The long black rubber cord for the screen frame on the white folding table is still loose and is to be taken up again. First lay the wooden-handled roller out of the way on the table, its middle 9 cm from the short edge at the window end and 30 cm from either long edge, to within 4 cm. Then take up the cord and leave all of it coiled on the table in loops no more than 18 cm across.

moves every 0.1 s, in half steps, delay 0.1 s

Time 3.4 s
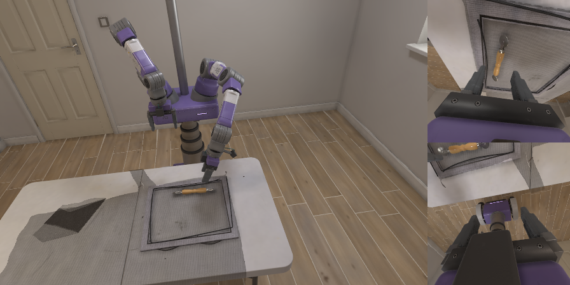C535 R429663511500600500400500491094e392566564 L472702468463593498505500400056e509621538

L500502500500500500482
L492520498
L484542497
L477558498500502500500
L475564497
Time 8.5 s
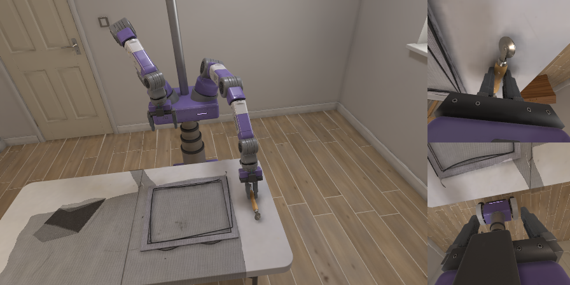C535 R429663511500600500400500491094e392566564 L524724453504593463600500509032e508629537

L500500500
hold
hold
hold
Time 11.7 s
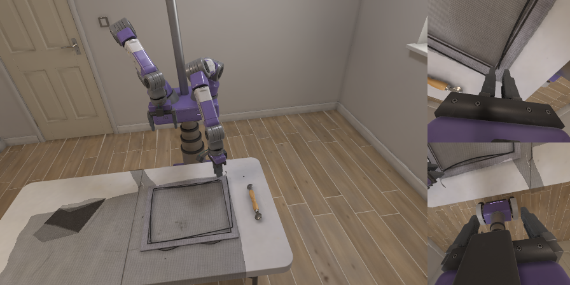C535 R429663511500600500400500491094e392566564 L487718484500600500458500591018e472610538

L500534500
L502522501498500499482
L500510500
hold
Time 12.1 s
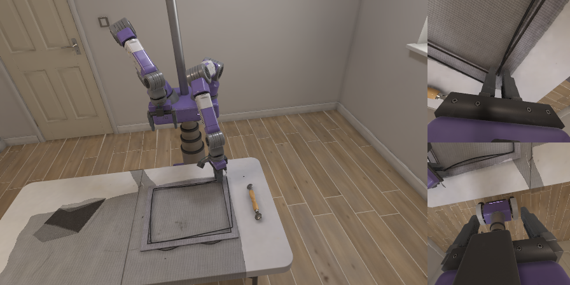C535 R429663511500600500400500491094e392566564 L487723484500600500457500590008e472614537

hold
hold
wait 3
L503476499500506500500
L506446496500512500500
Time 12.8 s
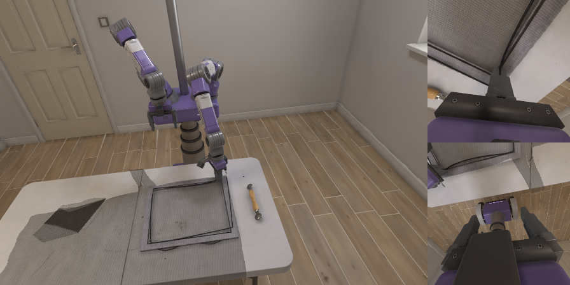C535 R429663511500600500400500491094e392566564 L487723484500600500457500590003e472614537

L508424497500516500500
L511416501500518500500
L514406504500522500500
L519398507498524499500
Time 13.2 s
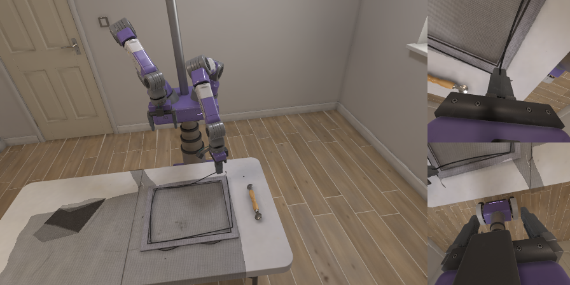C535 R429663511500600500400500491094e392566564 L489709484500600499468501595003e474603541

L525392514496526498500
L528388520496528498500
L532388526496530500500
L537392535495530497500
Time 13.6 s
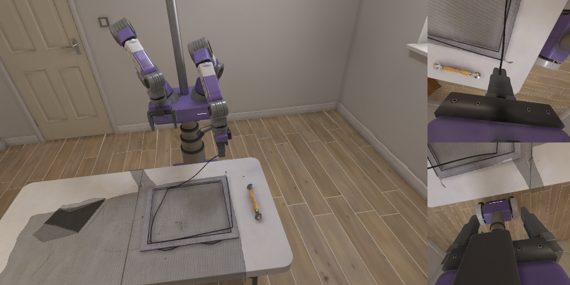C535 R429663511500600500400500491094e392566564 L494685486501600496487504599003e478586550

L542396542491530496500
L545400550489530495500
L551406557490530493500
L555414563491530491500
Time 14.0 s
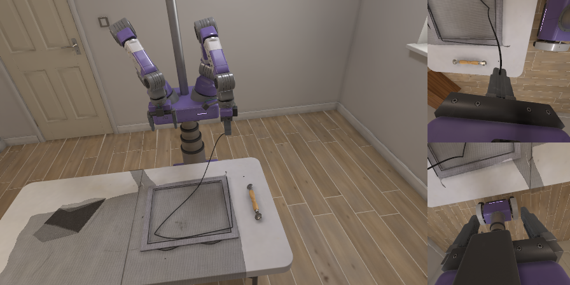C535 R429663511500600500400500491094e392566564 L504659497502599488513512598003e488566572

L557422566492528490500
L558430571492528488500
L558438571495526487500
L557446573497522488500
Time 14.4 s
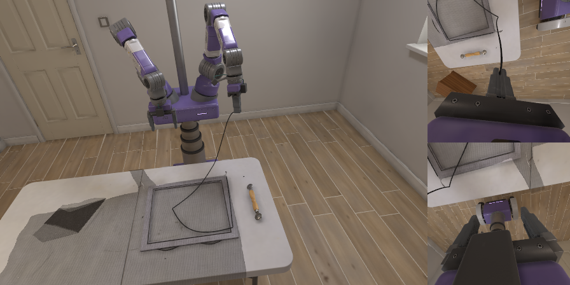C535 R429663511500600500400500491094e392566564 L515645510505598481533516593003e497559589

L552456568499520488500
L548466562501518489500
L544474553501516489500
L535478543500512491500
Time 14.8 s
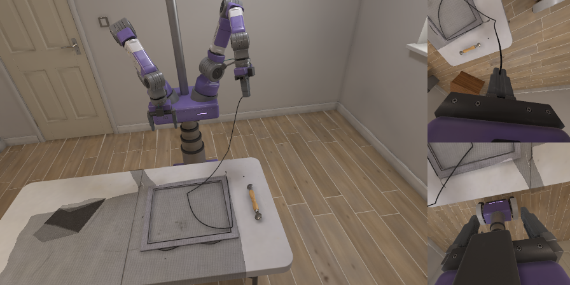C535 R429663511500600500400500491094e392566564 L528634526511597478551514585003e522563614

L519486524e538522531
hold
L500500500501500498500
hold
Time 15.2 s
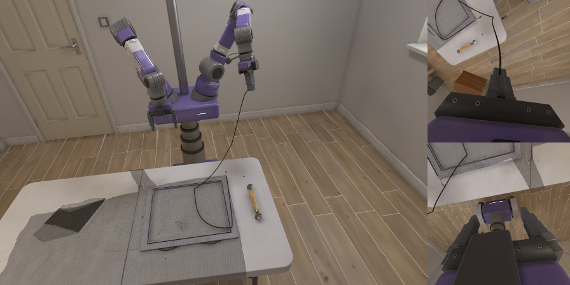C535 R429663511500600500400500491094e392566564 L531632531513596477554513583003e527566618

hold
hold
L495506482504532495500
L490514464510562489500
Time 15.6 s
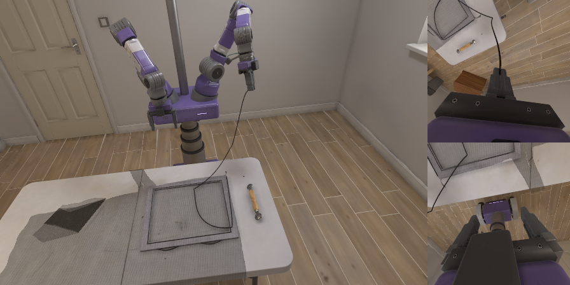C535 R429663511500600500400500491094e392566564 L531632531513596477554512583003e527566618

L486518454510560489500
L486516449506548492500e390458424
L488516446505544494500e392472419
L485526438507552494500e420496407
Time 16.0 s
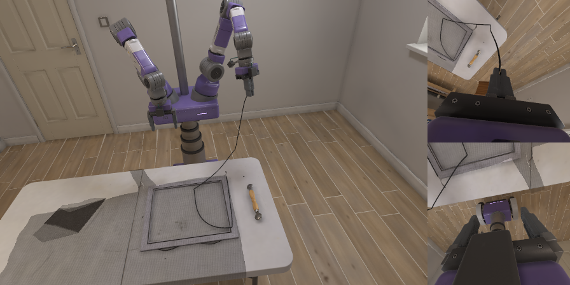C535 R429663511500600500400500491094e392566564 L528636520511597479586502551003e506557601

L477542421510564493500
L473552417510572492500
L470556427510576492500
L472552443510576492500
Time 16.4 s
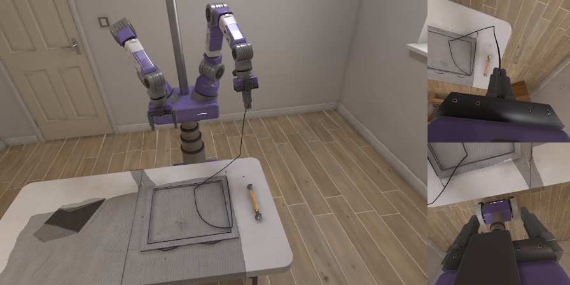C535 R429663511500600500400500491094e392566564 L524644506507598482599495513003e497561584

L475548455510574492500
L475540464508574493500
L475534469505574494500
L478524472505572494500
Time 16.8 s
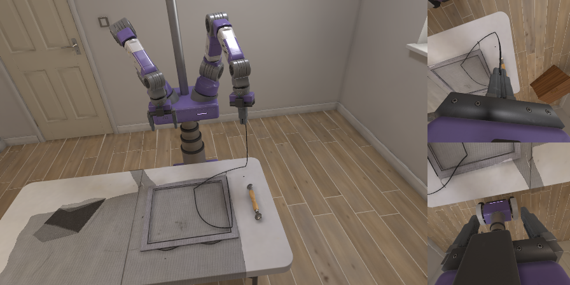C535 R429663511500600500400500491094e392566564 L518655495504599487590491458003e497568570

L480516477504572491500
L482512483503570493500
L483512490503570493500
L485516500503568493500e505506494
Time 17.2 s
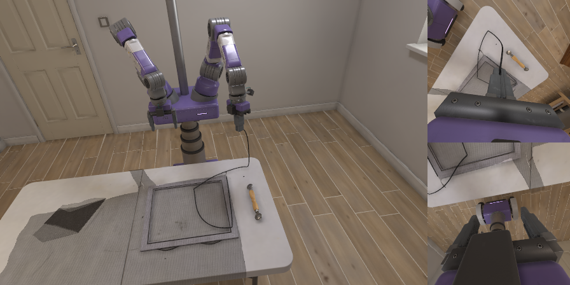C535 R429663511500600500400500491094e392566564 L514659490503599489555489417003e499572565

L490524508505566494500e505504498
L492532518504566495500e512504499
L497540525506564496500
L505544527506562496500
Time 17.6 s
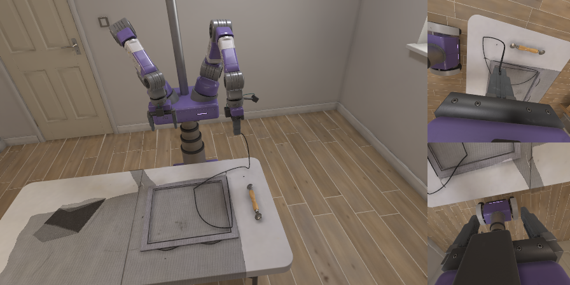C535 R429663511500600500400500491094e392566564 L511664492502600491507491401003e501573564

L512548526506558496500
L520548518505556498500
L529546509505554498500
L539546502503550497500
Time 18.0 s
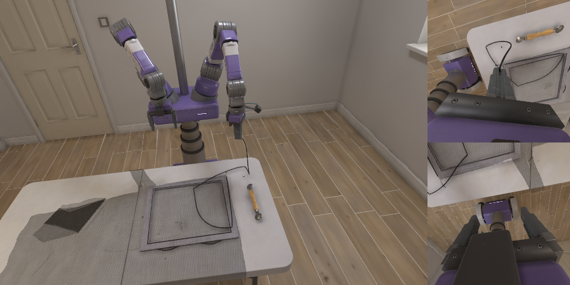C535 R429663511500600500400500491094e392566564 L514675497501600495458496409003e508577562

L546548495503546499500
L551552490503542499500
L554562488503540499500
L552572487503534499500
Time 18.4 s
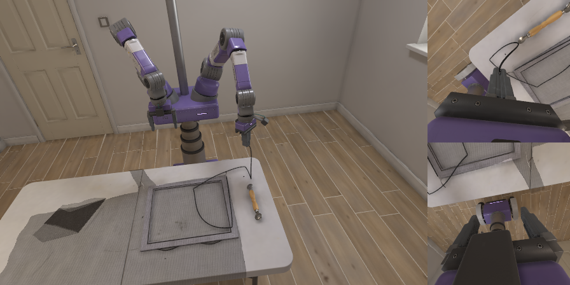C535 R429663511500600500400500491094e392566564 L524687496501600498430499429003e515586557

L551582490502528501500
L546586495502520501500
L538584500
L526574506
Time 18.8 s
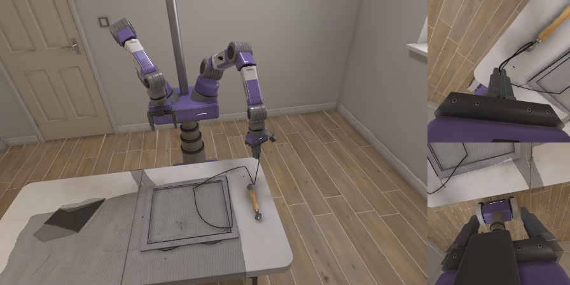C535 R429663511500600500400500491094e392566564 L535705494500600500418500443003e522601551

L511560514e504530486
L496542522
L482524529
L472514537
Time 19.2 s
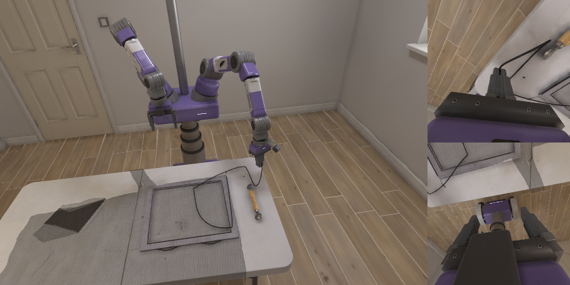C535 R429663511500600500400500491094e392566564 L537716497500600499418500443003e523605549

L463506542
L459506545
L458512547502500501500
L462520549
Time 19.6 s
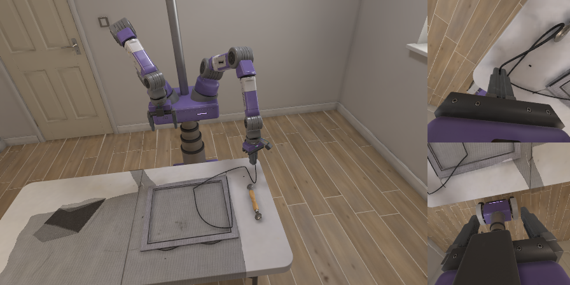C535 R429663511500600500400500491094e392566564 L530718505500600499418500443003e520599550

L468524545
L475522535500498500500
L482518525500494500500
L489512515500494500515
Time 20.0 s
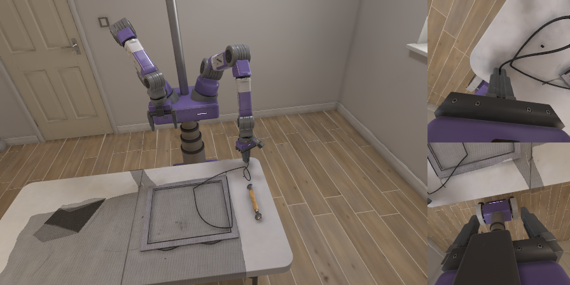C535 R429663511500600500400500491094e392566564 L523723515500600500418500442003e517598550

L497506507
hold
L500500500
hold
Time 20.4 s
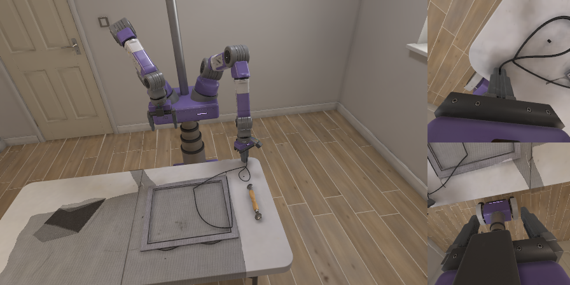C535 R429663511500600500400500491094e392566564 L521724517500600500420500440003e516598549

hold
hold
hold
hold
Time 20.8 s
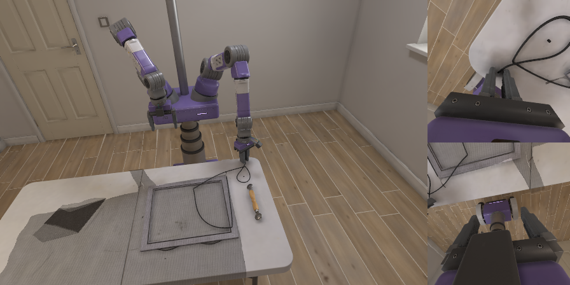C535 R429663511500600500400500491094e392566564 L521724517500600500420500440018e516598549

hold
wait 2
L500480500
L499458497
L492438490500504500500
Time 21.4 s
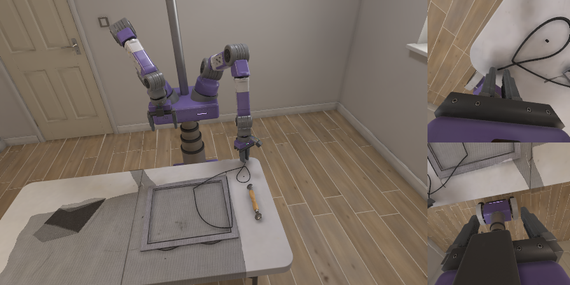C535 R429663511500600500400500491094e392566564 L521721517500600499420500440018e516597550

L481430478502512501500
L464432455502524501500
L447440434500536500500e469484496
L435456421500542500500
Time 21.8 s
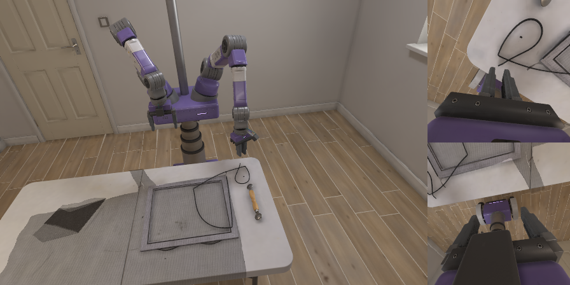C535 R429663511500600500400500491094e392566564 L515707510500600500413500451018e514588554

L434472419500544500500
L439490423500540500500
L445504433500536500500
L459510450500526500500e492540474
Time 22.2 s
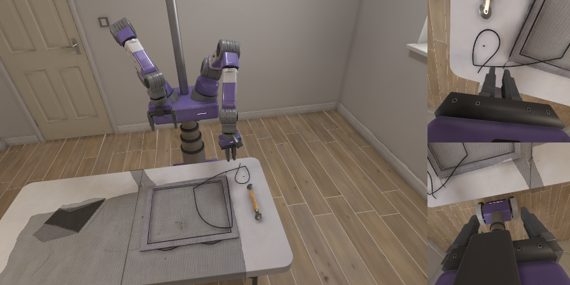C535 R429663511500600500400500491094e392566564 L502702493500600500402500480018e507592549

L474506466500516500500
L490504484500508500500
hold
L500500500
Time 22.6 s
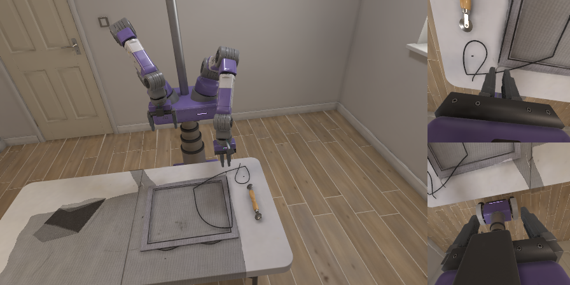C535 R429663511500600500400500491094e392566564 L497703487500600501400500492018e505598545

hold
L502504501
L502522501498502499500
L499544502500504500500e510528489
L499558502500504500500e514542484
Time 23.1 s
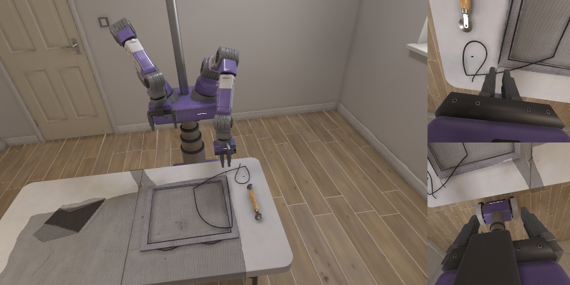C535 R429663511500600500400500491094e392566564 L497705487500600500400500492018e505599544

L502564501500504500500
L500560500
L500548500
L500534500
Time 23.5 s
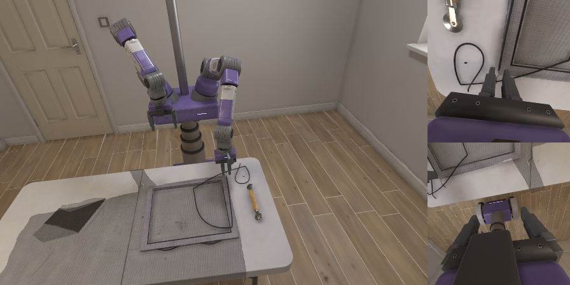C535 R429663511500600500400500491094e392566564 L497718487500600501400500495018e507609541

L500522500499500502482
L500510500
L500504500
hold
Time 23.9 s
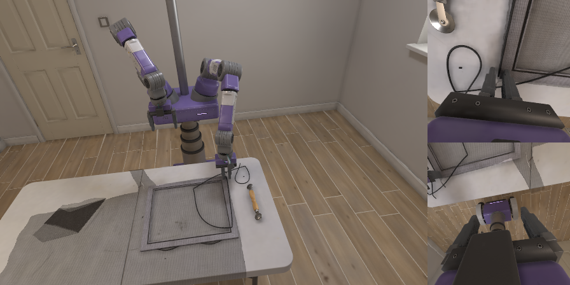C535 R429663511500600500400500491094e392566564 L497723487500600500400500495018e507612539

hold
hold
hold
hold
L501476498501496498500
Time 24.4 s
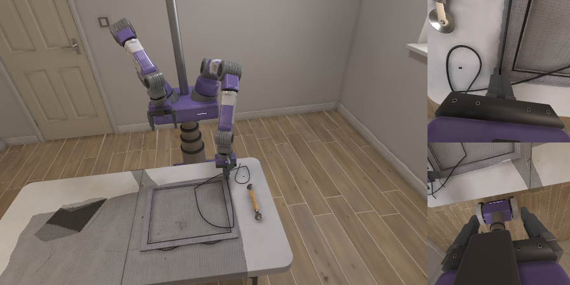C535 R429663511500600500400500491094e392566564 L497723487499600500400499495003e507612540

L500448496501492498500
L497430492498490499500
L497422492500488500500
L500414491500486500500
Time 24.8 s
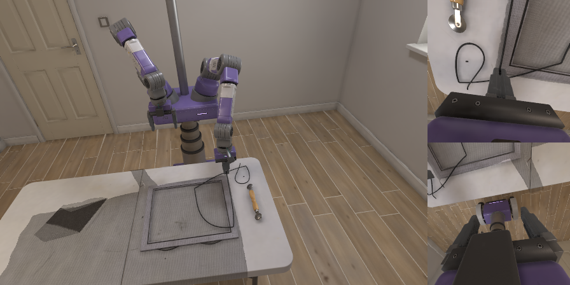C535 R429663511500600500400500491094e392566564 L497712486500600500401500489003e507606542

L500406491497486501500
L500398491497484501500
L500392491496482500500
L500388491494480499500
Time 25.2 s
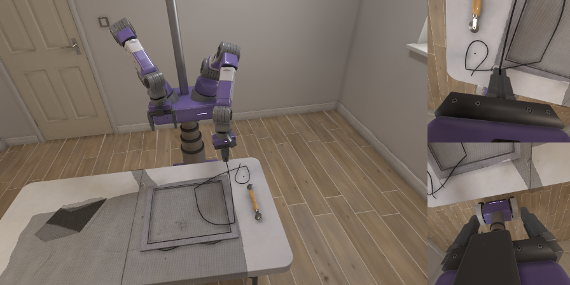C535 R429663511500600500400500491094e392566564 L497691484500600498403500477003e507594547

L500382491494480499500
L500380491489480499500
L500378491486478502500e490446546
L503378495484478501500
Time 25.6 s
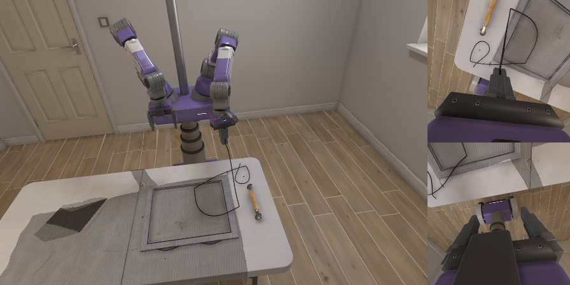C535 R429663511500600500400500491094e392566564 L496665482501600490407497463003e506582556

L503376495482478501500
L503378495481476502500
L503380495480476504500
L504384495480476504500
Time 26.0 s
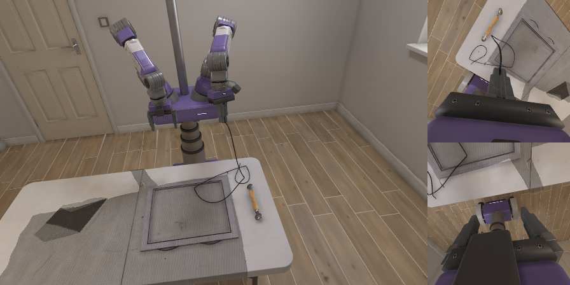C535 R429663511500600500400500491094e392566564 L497638481502597477415489448003e505572567

L505386498480476506500
L504390500480478506500
L504394500480478506500
L504398502481478507500
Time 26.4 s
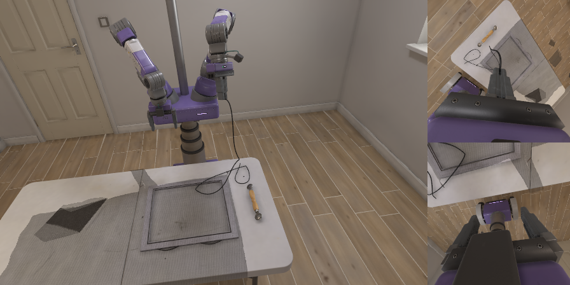C535 R429663511500600500400500491094e392566564 L498613481503593463426477436003e504566576

L505404503481478509500
L505410503481478509500
L506414505481478509500
L506420505481480509500
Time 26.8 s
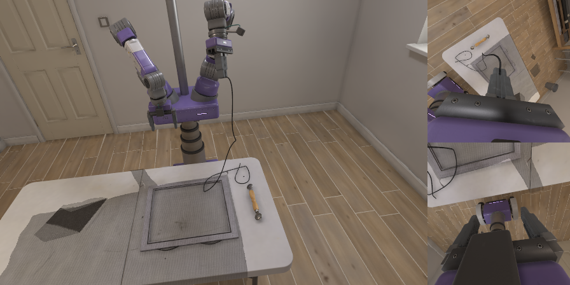C535 R429663511500600500400500491094e392566564 L499592481505587450440463429003e504563581

L506426507482482509500
L506432507482482509500
L506438507482484509500
L506444507482486509500
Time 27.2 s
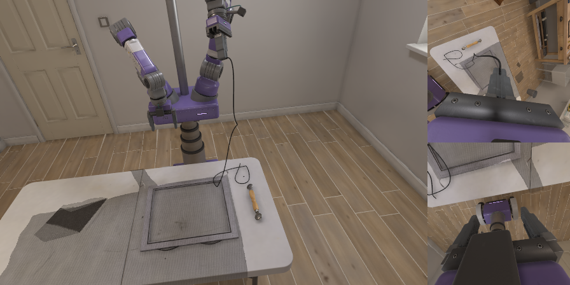C535 R429663511500600500400500491094e392566564 L500576483507579440453449428003e503561586

L507448508484486510500
L507456510487486509500
L505460509488488508500
L506466507489490506500
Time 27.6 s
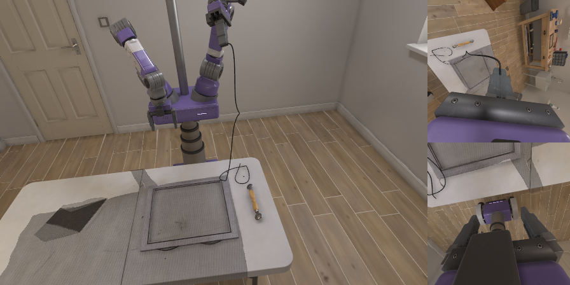C535 R429663511500600500400500491094e392566564 L502566485508573432465438430003e504560589

L504470506490490507500
L504476506492492507500
L504482506493494506500
L503490503
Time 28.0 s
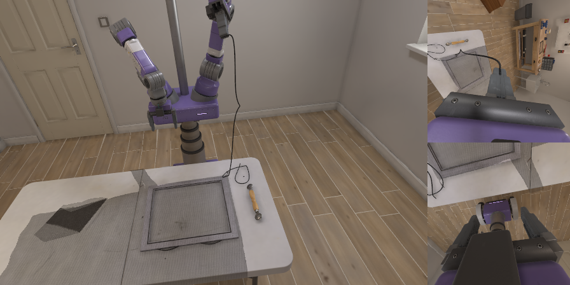C535 R429663511500600500400500491094e392566564 L503559486509568427473431432003e504559592

hold
hold
hold
hold
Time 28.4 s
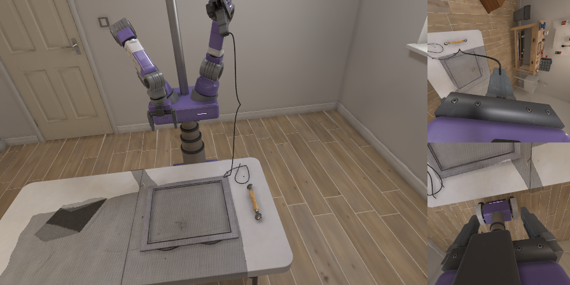C535 R429663511500600500400500491094e392566564 L503558486509567427474431433003e504559592

L500500500
hold
hold
L504504502500488513500
